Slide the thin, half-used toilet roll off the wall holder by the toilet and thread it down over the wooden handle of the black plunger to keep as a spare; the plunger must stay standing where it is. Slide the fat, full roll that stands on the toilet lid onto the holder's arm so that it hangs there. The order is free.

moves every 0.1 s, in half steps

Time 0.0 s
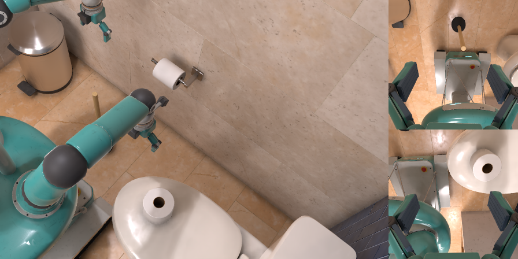C563 R493808391500600500579500439096e454726335 L448816496500600500579500439096e388750457

R500498500 L500498500
R499502498 L500502500
R499512498e500516500 L499512498e500514500
R499526498e500532500 L499526498e499530498
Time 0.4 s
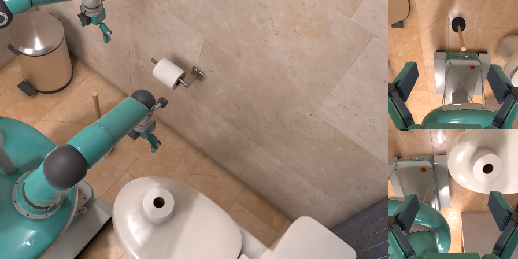C563 R493810391500600500579500439096e454727335 L448818496500600500579500439096e388752457

R500540500e500542500 L499540498e500542500
R500550500e502544503 L500550500e500544503
R500550500e502542503 L500548500e500544503
R500542500e501540502 L500542500e500542500
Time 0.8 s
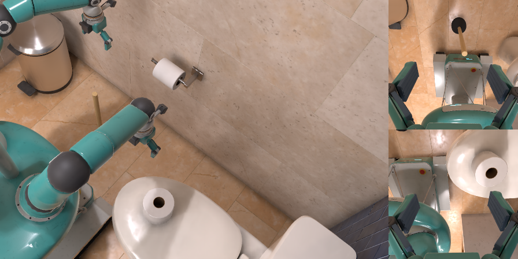C563 R493821391500600500579500439096e454736336 L448829496500600500579500439096e388761458

R499536498e500540500 L500536500e500540500
R499536498e499540498 L499536498e500540500
R500538500e500542500 L499538498e500540500
R500538500e500542500 L500538500e500542500
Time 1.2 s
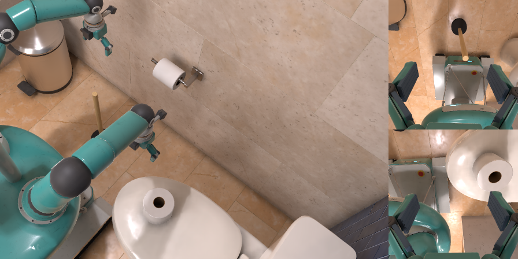C563 R493830391500600500579500439096e454745336 L448838496500600500579500439096e388770458

R499538498e500542500 L500536500e500542500
R499536498e499542498 L500536500e500542500
R499530498e498542497 L499532498e499540498
R500518500e498534497 L499520498e499532498
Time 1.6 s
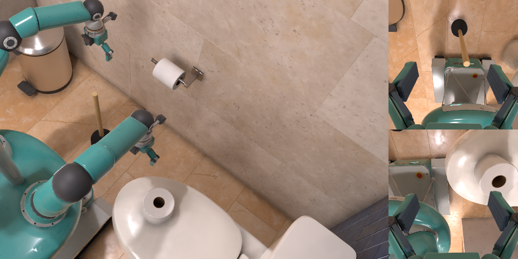C563 R493838391500600500579500439096e454754335 L448846496500600500579500439096e388779458

hold
L500496500
hold
hold
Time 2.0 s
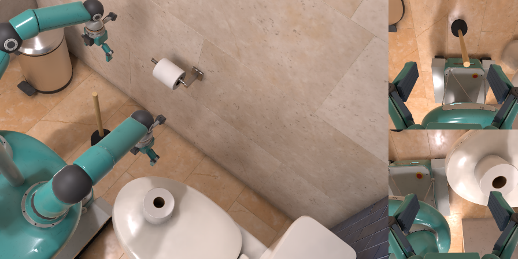C563 R493838391500600500579500439096e454756335 L448846496500600500579500439096e388780457

hold
L503500498498500497500
L509500495493502491500
L515504493485502484500
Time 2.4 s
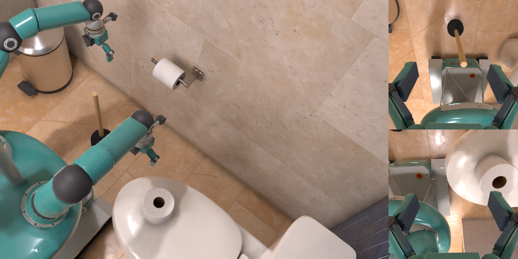C563 R493838391500600500579500439096e454756335 L450846495505600496578494438096e387781458

L521504488478502479500
L527506486476504476500
L529504488476504473500
L529504488475504471500
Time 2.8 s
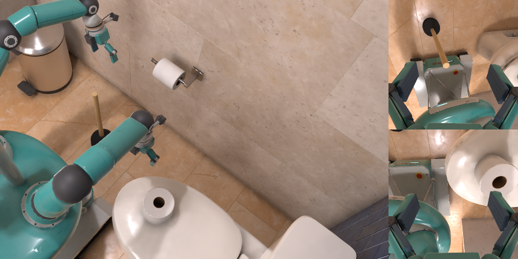C563 R493838391500600500579500439096e454756335 L456848493523595479573469439096e386783461

L530506487474504470500
L530506487475500471500
L530506487477498470500
L530504487478496469500
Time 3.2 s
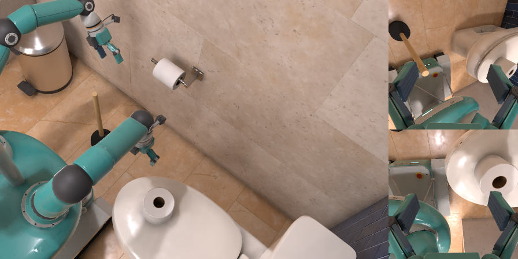C563 R493838391500600500579500439096e454756335 L462849490542582462563443447096e384787466

L532504486478492469500
L530504487480488470500
L530506487480486470500
L530506487481486469500
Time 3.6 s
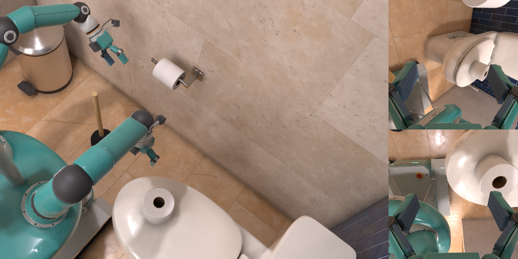C563 R493838391500600500579500439096e454756335 L469851487563564456552423462096e381788469

L533504487482484471500
L533504487484480472500
L533504487484478472500
L533504490485476474500
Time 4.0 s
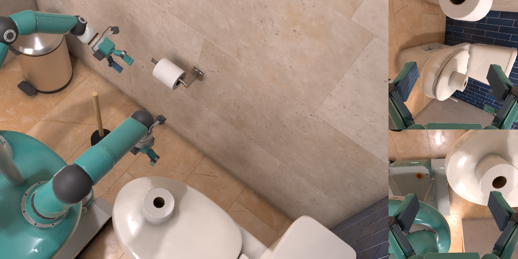C563 R493838391500600500579500439096e454756335 L476853485580544460539410479096e380790470

L533504490486474475500
L535504490487470480500
L537506492488468484500
L536506495487466487500
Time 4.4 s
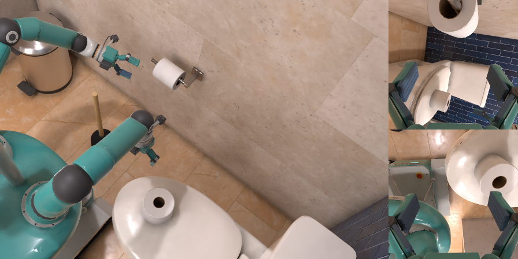C563 R493838391500600500579500439096e454756335 L484855483592529476529404496096e382791470

L536508500487466490500
L538508506488464494500
L539506508490462497500
L539506511490462500500
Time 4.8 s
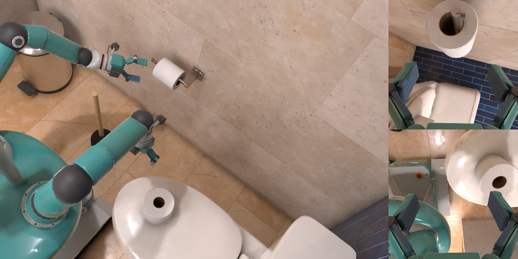C563 R493838391500600500579500439096e454756335 L492857484597525499525404511096e388791467

L538508513488464501500
L537508515488464501500
L533506513488466501500
L525504509491476502500
